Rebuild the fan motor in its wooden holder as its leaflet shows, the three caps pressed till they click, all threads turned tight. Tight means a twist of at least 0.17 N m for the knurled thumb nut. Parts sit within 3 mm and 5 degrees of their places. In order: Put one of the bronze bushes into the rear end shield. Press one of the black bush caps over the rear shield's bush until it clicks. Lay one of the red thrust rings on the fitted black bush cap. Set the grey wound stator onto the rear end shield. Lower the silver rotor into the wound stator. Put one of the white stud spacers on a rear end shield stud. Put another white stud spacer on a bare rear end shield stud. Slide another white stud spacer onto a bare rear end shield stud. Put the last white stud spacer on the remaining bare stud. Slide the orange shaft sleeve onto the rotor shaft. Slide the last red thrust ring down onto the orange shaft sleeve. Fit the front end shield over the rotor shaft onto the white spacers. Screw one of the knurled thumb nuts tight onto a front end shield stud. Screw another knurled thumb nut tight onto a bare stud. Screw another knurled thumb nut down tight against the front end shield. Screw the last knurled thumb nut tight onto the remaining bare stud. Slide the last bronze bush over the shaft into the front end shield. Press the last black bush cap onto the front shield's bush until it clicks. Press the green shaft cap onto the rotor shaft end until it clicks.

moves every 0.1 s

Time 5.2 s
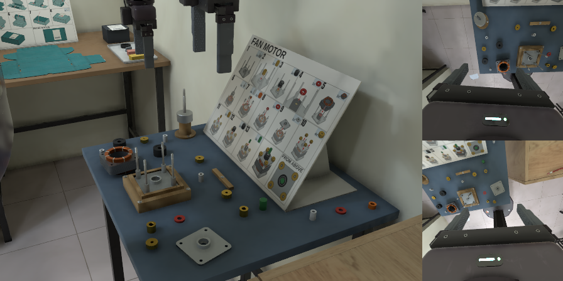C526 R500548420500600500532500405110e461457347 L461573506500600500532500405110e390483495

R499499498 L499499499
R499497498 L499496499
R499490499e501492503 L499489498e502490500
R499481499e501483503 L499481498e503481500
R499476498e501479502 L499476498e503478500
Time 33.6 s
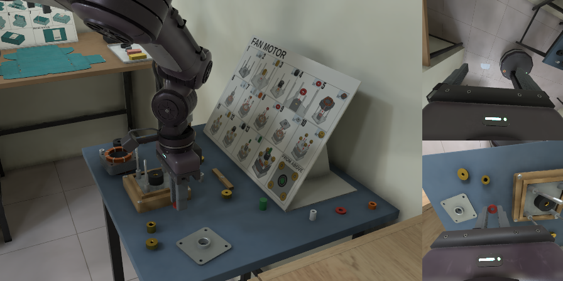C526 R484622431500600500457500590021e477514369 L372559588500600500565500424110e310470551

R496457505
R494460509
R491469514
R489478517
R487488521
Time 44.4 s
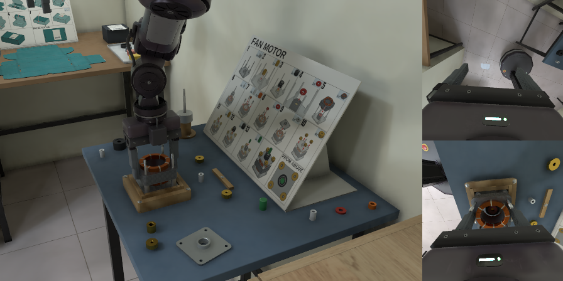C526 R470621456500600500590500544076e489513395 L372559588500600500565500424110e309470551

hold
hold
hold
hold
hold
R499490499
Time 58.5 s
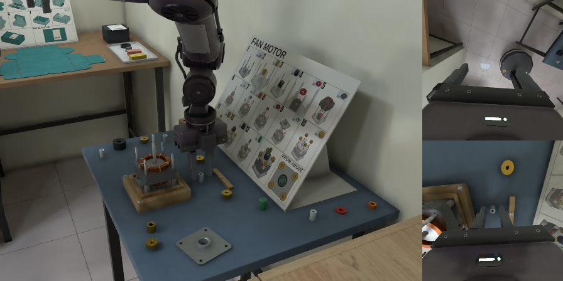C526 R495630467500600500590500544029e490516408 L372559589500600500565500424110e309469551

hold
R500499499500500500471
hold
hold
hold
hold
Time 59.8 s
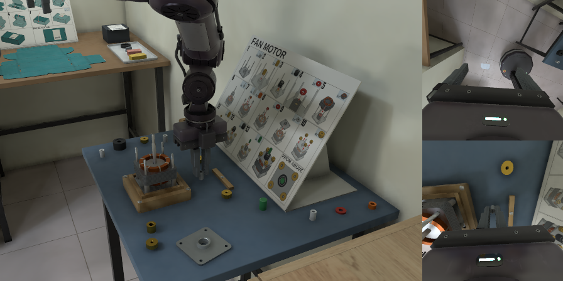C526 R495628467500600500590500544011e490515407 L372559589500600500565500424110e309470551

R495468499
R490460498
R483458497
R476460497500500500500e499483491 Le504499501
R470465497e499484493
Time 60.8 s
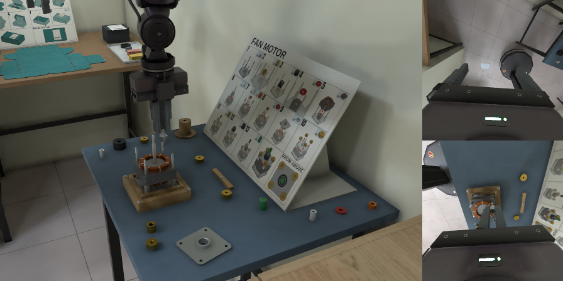C526 R474600466500600500590500544011e490504399 L372559589500600500565500424110e310469551

R498506499
hold
hold
hold
R500503498
R500506498
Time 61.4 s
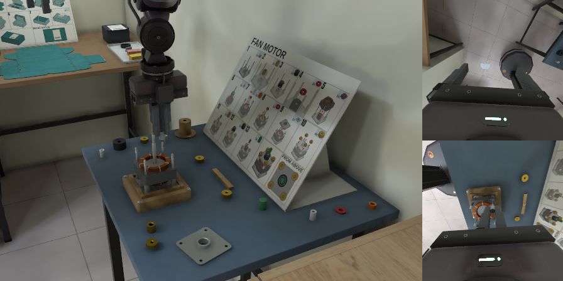C526 R474603466500600500590500544011e490505399 L372559588500600500565500424110e310469551

R500506499
R500505499
hold
hold
hold
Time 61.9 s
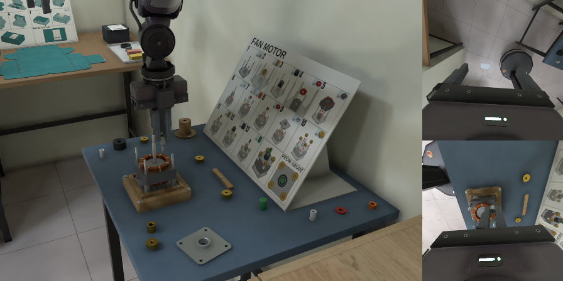C526 R474605466500600500590500544011e490506400 L372559589500600500565500424110e310469551

R500505499
R500512499
R499515499
R500513499
R500510499
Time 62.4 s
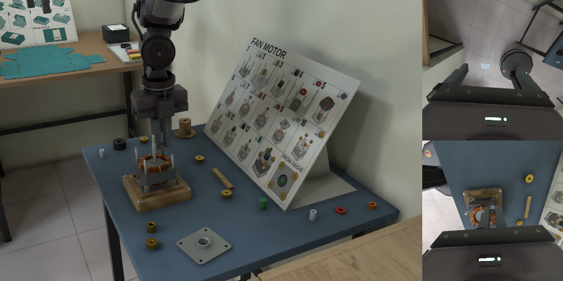C526 R474611466500600500590500544011e490509401 L372559589500600500565500424110e310469551

R500507499500500500511
hold
hold
R499500499
hold
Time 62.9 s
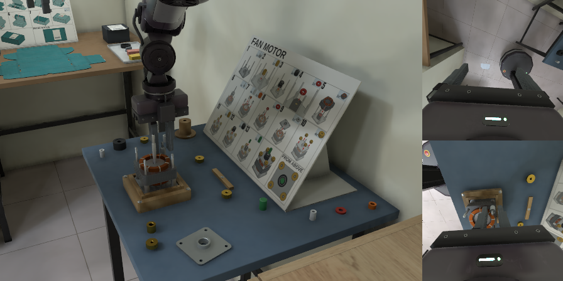C526 R474613466500600500590500544022e490510402 L372559588500600500565500424110e310469551

hold
hold
hold
R500490499e500493499 Le503500501
R499481500e500490499
R494477502500501500500e500489500
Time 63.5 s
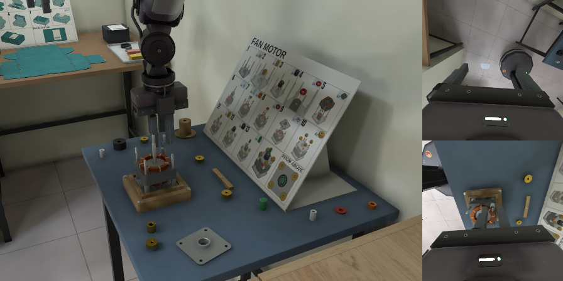C526 R473607466500600500590500543022e490508401 L372559589500600500565500424110e310469551

R489479505500502500506
R483487511500502500500
R476495517500502500500
R470505521500502500500
R465512524500502500500e499508543
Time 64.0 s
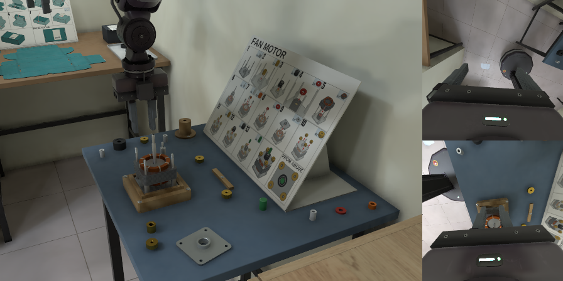C526 R461605475500600500592500540028e491507412 L372559588500600500565500424110e310469552

R463518525500503500500e496511548
R463521526500503500500
R462522526501503500500
R463523525501503500500
R466522523501503500500
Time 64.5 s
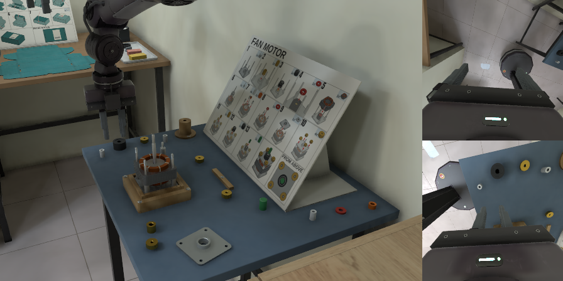C526 R441617490501600500594500534028e486516438 L372559589500600500565500424110e310470551

R469520521500503500500
R476514515e484512527
R485509509501501500500e490505516
R493504504
hold
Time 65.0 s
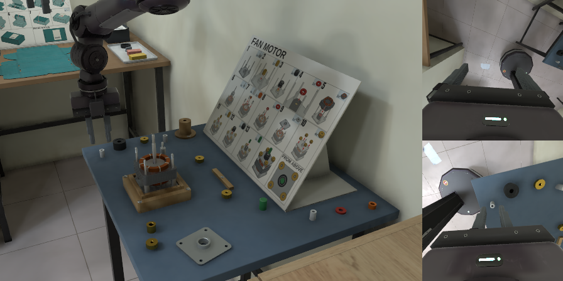C526 R431623497501600500595499532028e479522450 L372559589500600500565500424110e310469551

hold
hold
R500505498
R500511498
R500514497
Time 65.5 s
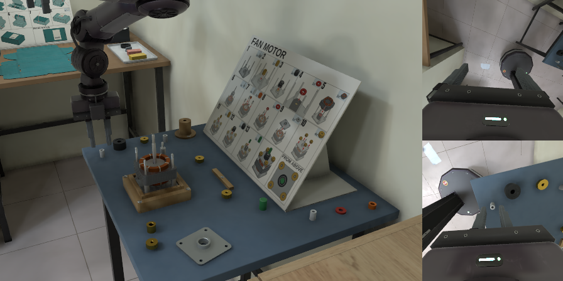C526 R431626497500600500595500532028e479524450 L372559589500600500565500424110e310469551

R500514498
R500511498
R500507498
R499503499
hold
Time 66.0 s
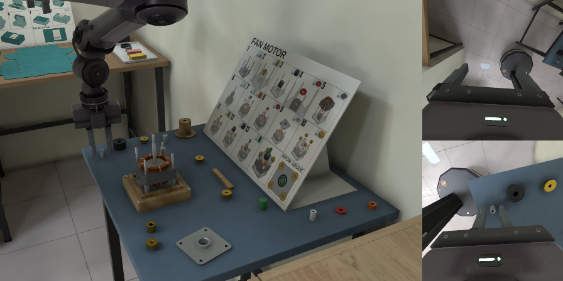C526 R431631496500600500595499532028e478527450 L372559589500600500565500424110e310469551

hold
R500499499500500500472
hold
hold
hold
hold
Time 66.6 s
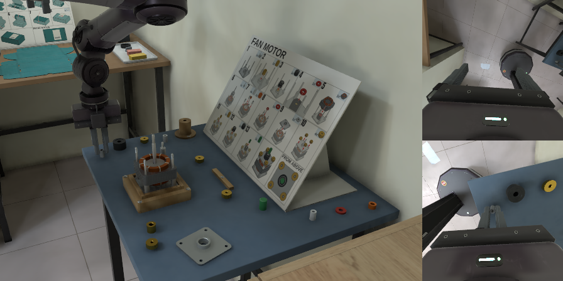C526 R431631496500600500595500532012e478527450 L372559589500600500565500424110e310469551

R500500498
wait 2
R501494497
R503487494
R509481487
R515477478
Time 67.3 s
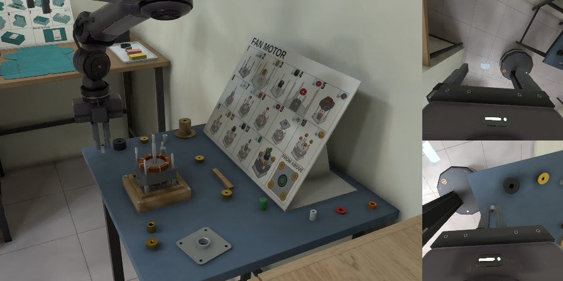C526 R434624493501600500595499532012e480524447 L372559589500600500565500424110e310469551

R521473469e519479468
R525470464e520475460
R526469462e517477454
R525470462e514479450
R526471462e509479448
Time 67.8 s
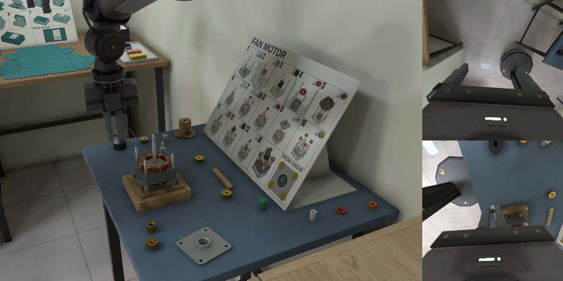C526 R448608473500600501595499532012e490512423 L372559588500600500565500424110e310469551

R526471462e504480444 Le503498501
R527473460e498485440
R527477460e492490440
R525483463e488493445
R522490468
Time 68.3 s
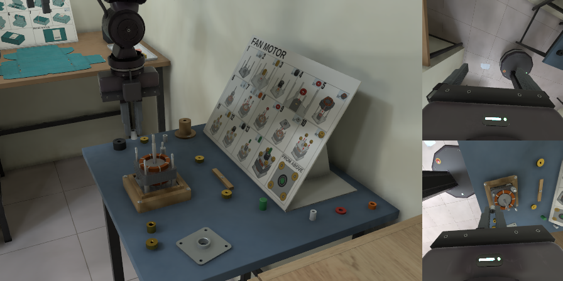C526 R462596452500600501595500532012e487504390 L372559588500600500565500424110e310470551

R518501475
R513511482
R507516489
R503516495
R500510498
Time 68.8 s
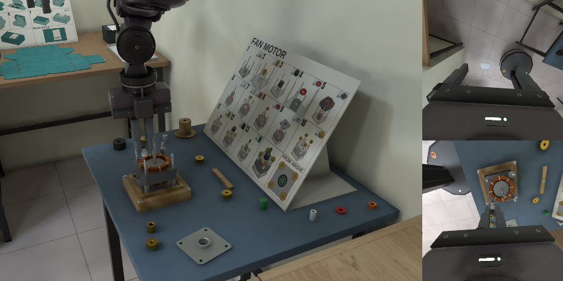C526 R467602446500600500595500532012e483507379 L372559589500600500565500424110e310470551

hold
R499500499
hold
hold
R499502499
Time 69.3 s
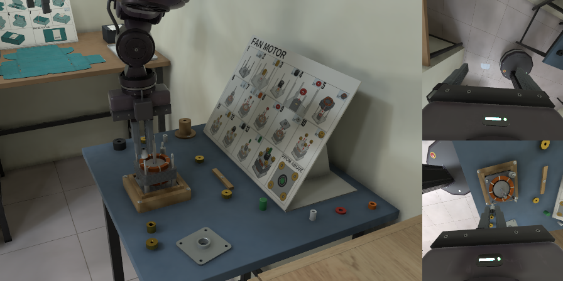C526 R467602446500600500595499532012e483508379 L372559588500600500565500424110e310470551

R499505499
R499506499
R499505499
hold
hold
hold
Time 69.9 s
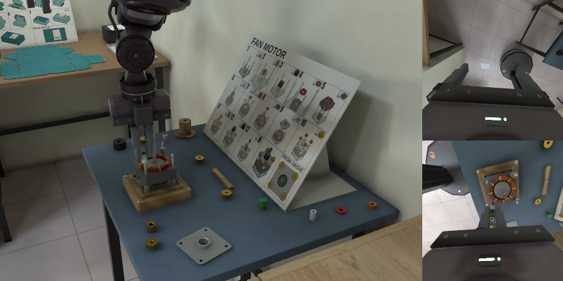C526 R467605446500600500595500532012e484509379 L372559588500600500565500424110e310470551

R500505499
R500512499
R500515499
R499513499
R499510499
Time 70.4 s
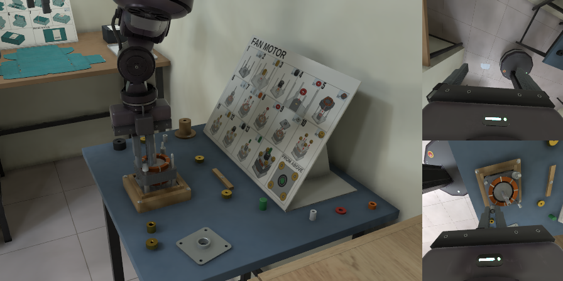C526 R467611446500600500595500532012e484510381 L372559588500600500565500424110e310470551

R499507499500500500511
R499503499
hold
hold
hold
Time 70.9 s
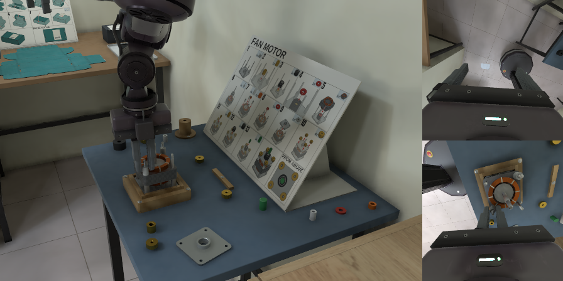C526 R467613446500600500595500532022e485511382 L372559588500600500565500424110e310470551

R500500499
hold
hold
R499490499
R499478500500499500500
R499465501500498500500e498485497
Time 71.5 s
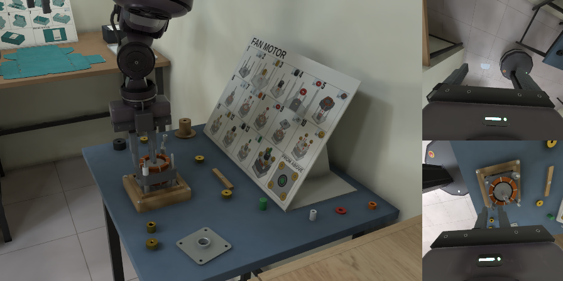C526 R467606446500600500594500533023e484510380 L372559588500600500565500424110e310470551

R500457504500497500506
R500460508500497500500
R500467512500497500500
R500479518500497500500e507481520
R500491524500498500500e509478531
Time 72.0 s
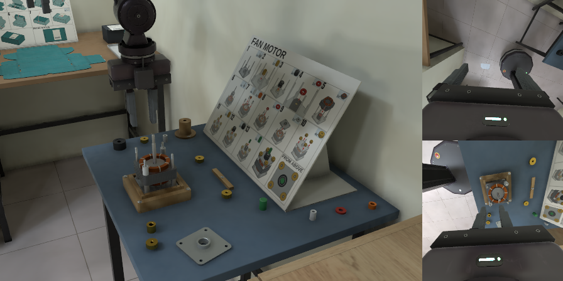C526 R467589453501600500593499538029e485501383 L372559588500600500565500424110e310469551

R501503529500498500500e509483541
R501514534500497500500e510492545
R501521539500496500500
R501524543500496500500
R501525545500496500500
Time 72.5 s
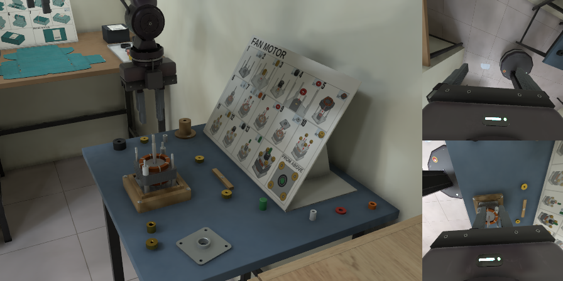C526 R468599475500600499590500544029e490498409 L372559589500600500565500424110e310469551

R501525545501496500500
R501525545501496500500
R501525545501496500500
R501525545501496500500
R502525544501496500500
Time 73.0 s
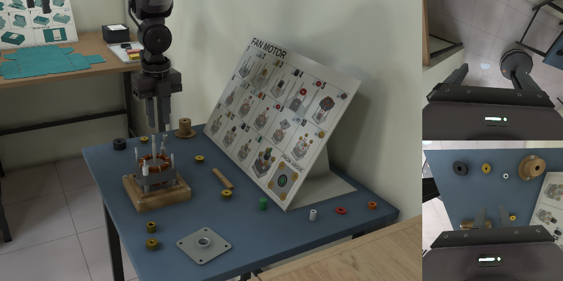C526 R469613501500600500586500550029e487506436 L372559589500600500565500424110e310469551

R502524541501496500500
R502521538501496500500
R502515528
R501510517500499499500
R500505508
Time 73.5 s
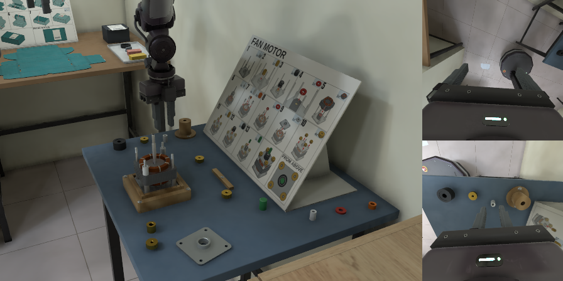C526 R470622517500600500584500554029e478515453 L372559589500600500565500424110e310469551

hold
R501499498501500500500
hold
hold
R499505498
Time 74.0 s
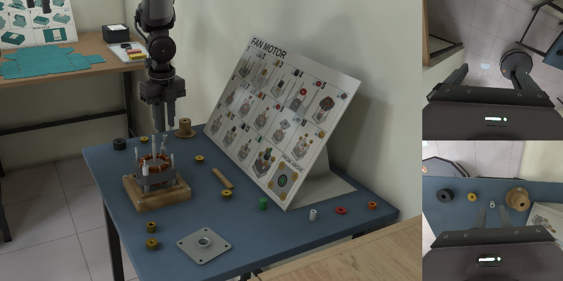C526 R470623517500600500584500555029e478515453 L372559589500600500565500424110e310469551

R500510498
R500513498
R500513498
R500511498
R500507498
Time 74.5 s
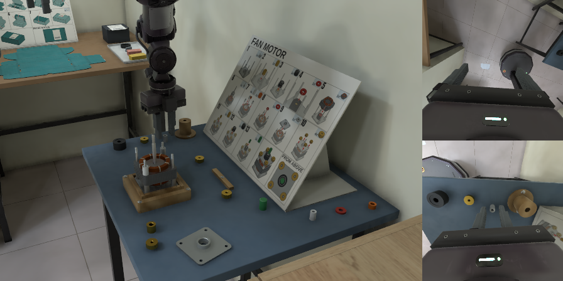C526 R470630517500600500584500555029e477519455 L372559589500600500565500424110e310469551

R499504498
hold
R500499499
R500499499500500500472
hold
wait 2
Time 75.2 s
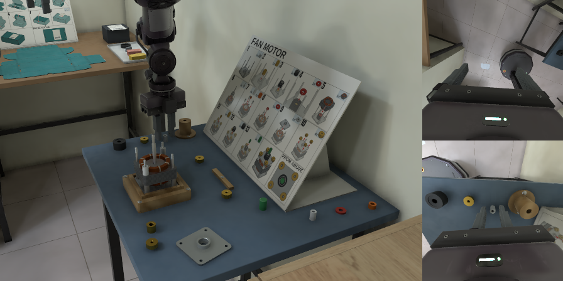C526 R470631517500600500584500555029e476520455 L372559589500600500565500424110e310469551

hold
hold
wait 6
R500499498
hold
hold
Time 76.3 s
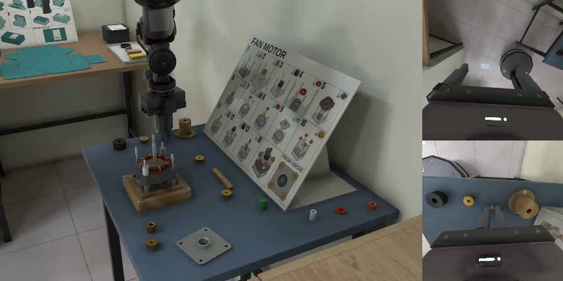C526 R470631517500600500584500555011e476520455 L372559589500600500565500424110e310469551

hold
R500493497
R500487494
R502483484
R504481472e515482479
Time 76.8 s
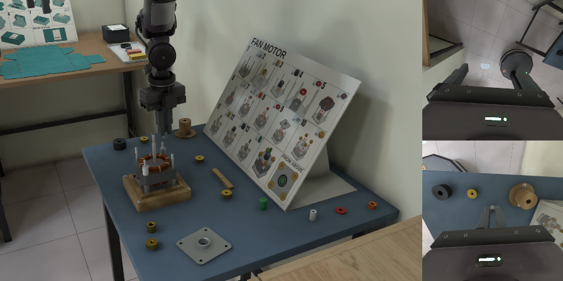C526 R470625513500600500584500555011e479517451 L372559589500600500565500424110e310469551

R507477462
R508474455
R507473453
R507474453
R508475453
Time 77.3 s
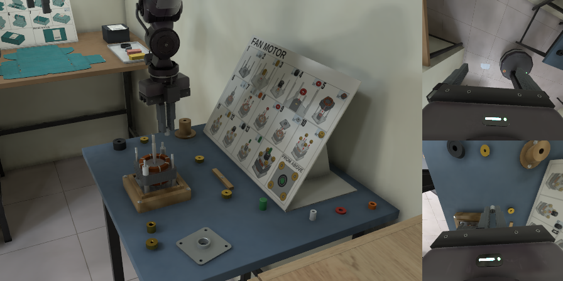C526 R474611488500600501584500555011e489506428 L372559588500600500565500424110e310469551

R508476453e506483453
R508476452e502484451
R508477452e498488450
R507481452
R507486454
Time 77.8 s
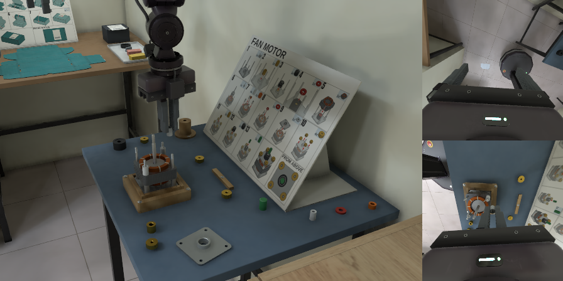C526 R478599462500600500584500555011e489499399 L372559588500600500565500424110e310469551

R506494462
R505502472
R503509483
R501512492
R500508497
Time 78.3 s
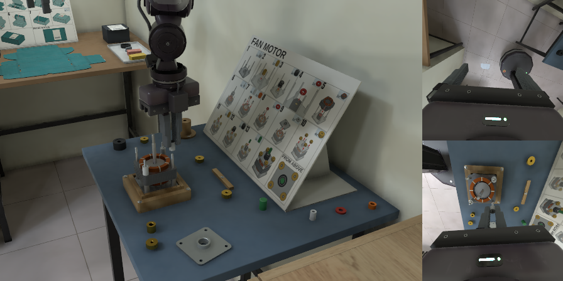C526 R480602452500600500584500555011e485502385 L372559588500600500565500424110e310469551

R499503499
hold
hold
hold
hold
R500499500
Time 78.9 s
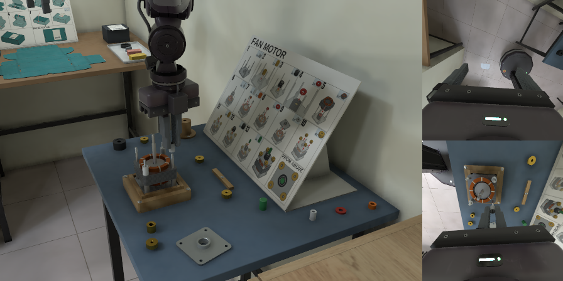C526 R480602452500600500584500555011e486502385 L372559588500600500565500424110e310469551

hold
R500500500
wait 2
R499499499
R499501499
R499504499
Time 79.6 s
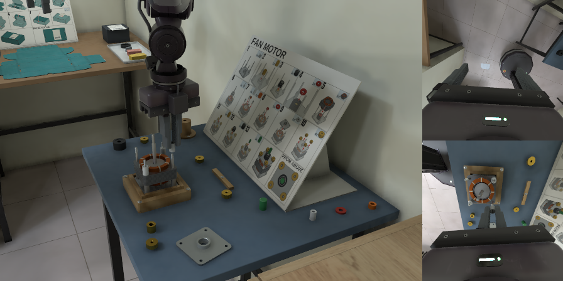C526 R480603452500600500584500555011e486502385 L372559588500600500565500424110e310469551

R500506499
R500505499e501507500
R500503499
hold
hold
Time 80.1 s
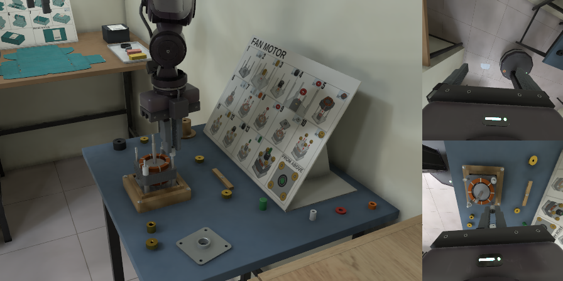C526 R480605452500600500584500555011e486504385 L372559588500600500565500424110e310469551

hold
R499506499
R499512499
R500514499
R500513499
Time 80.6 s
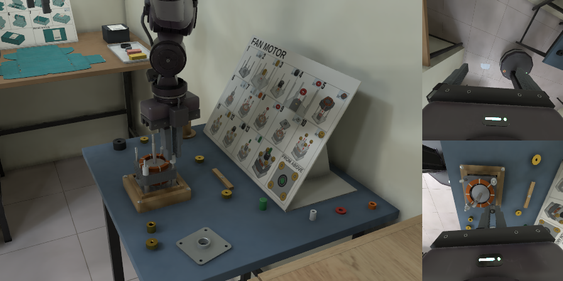C526 R480610452500600500584500555011e487506387 L372559588500600500565500424110e310469551

R500510499e501509501
R499507499501499500511e501510500
hold
R500501499500500499500
R500500499
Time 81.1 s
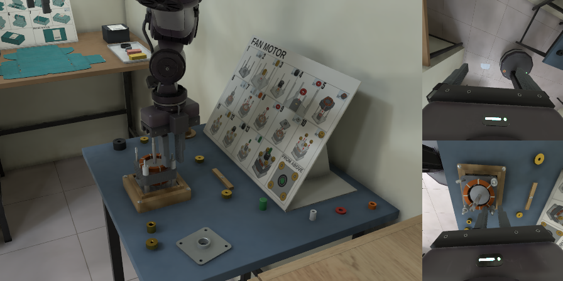C526 R481613452501600500583500555022e487509387 L372559588500600500565500424110e310469551

R499499499500500500500
hold
hold
R500493499
R500485499
R499478499
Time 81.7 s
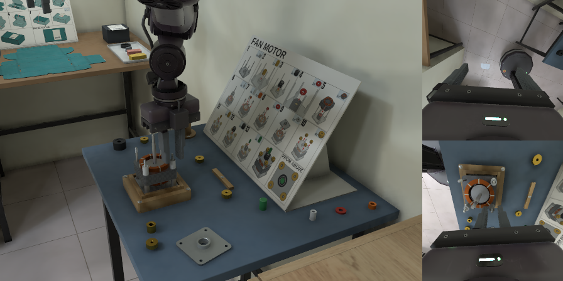C526 R481610452500600500583500555022e486508386 L372559588500600500565500424110e310469551

R499475499
R499479499
R499485499
R500492499
hold
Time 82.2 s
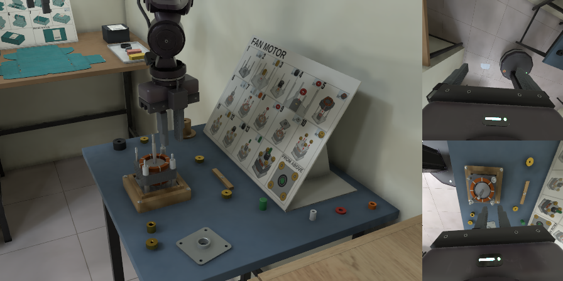C526 R480600452500600500583499555022e485505383 L372559588500600500565500424110e310469551

hold
B500499500
B502492500
B506479500
B510465500
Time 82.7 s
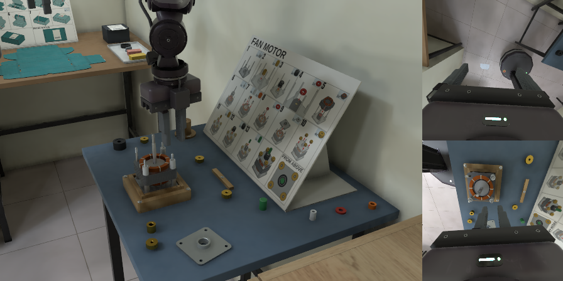C526 R483600451501600500583499555022e489505381 L374560587501600499566499424110e313469549

B513454500
B514449499
B514449499
B513453500
B510462500
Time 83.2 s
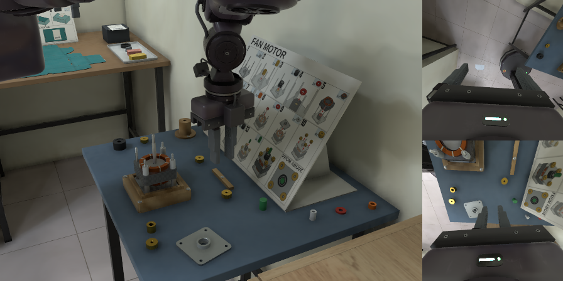C526 R508601433500600500584500555022e511505365 L400559570499600500565500424110e336469534

B506475500
B503490500
hold
hold
hold
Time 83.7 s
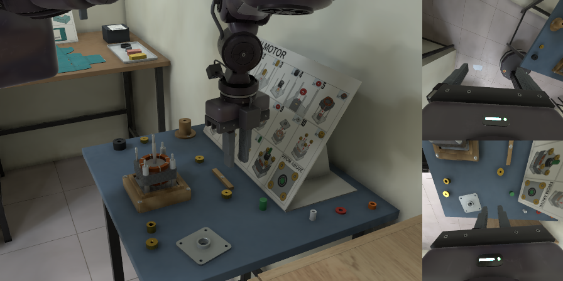C526 R512600431500600500583500555022e517505362 L404559567500600500565500424110e342469530

hold
hold
hold
hold
hold
